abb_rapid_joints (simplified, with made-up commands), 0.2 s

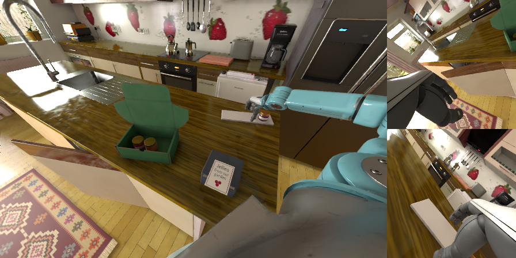R joints 81 97 -95 102 45 -40 61, 423 -604 105, 18 -10 -98, 85 -49 20, 68, tips 15 5 125, 21 89 125, 4 89 125. L joints 19 81 20 119 83 -95 26, 371 429 304, 0 0 -100, -100 0 0, 22, tips 15 -28 124, 21 -66 125, 4 -65 125. Torso joints 469. Base. Head -32 43. Camera 96 -44 517, 63 -39 -68, -52 -85 0
T_ROB_R: MoveAbsJ [80.8,96.8,-95.0,102.2,44.6,-39.8,61.3], v10, fine, tool0;
T_ROB_R: g_MoveTo 68.5;
T_ROB_R: Set_thumb [15.3,5.3,124.7];
T_ROB_R: Set_index [20.9,88.8,125.5];
T_ROB_R: Set_middle [3.9,88.8,125.4];
T_ROB_L: MoveAbsJ [19.5,80.8,20.3,119.4,82.8,-94.8,25.9], v10, fine, tool0;
T_ROB_L: g_MoveTo 21.7;
T_ROB_L: Set_thumb [15.4,-28.5,124.1];
T_ROB_L: Set_index [21.1,-65.5,125.1];
T_ROB_L: Set_middle [4.3,-64.9,125.4];
Set_torso [468.7];
Set_base [0.0,0.0,0.0];
Set_head [-31.6,42.6];

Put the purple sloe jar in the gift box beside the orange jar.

T_ROB_R: MoveAbsJ [78.5,95.7,-93.8,90.0,55.3,-31.7,48.3], v300, fine, tool0;
T_ROB_R: g_MoveTo 68.9;
T_ROB_R: Set_thumb [15.3,5.0,124.6];
T_ROB_R: Set_index [20.8,89.0,125.5];
T_ROB_R: Set_middle [3.9,89.0,125.5];
T_ROB_L: g_MoveTo 22.2;
T_ROB_L: Set_thumb [15.5,-28.2,124.2];
T_ROB_L: Set_index [21.0,-65.7,125.2];
T_ROB_L: Set_middle [4.3,-65.1,125.5];
Set_base [0.0,-0.1,0.0];
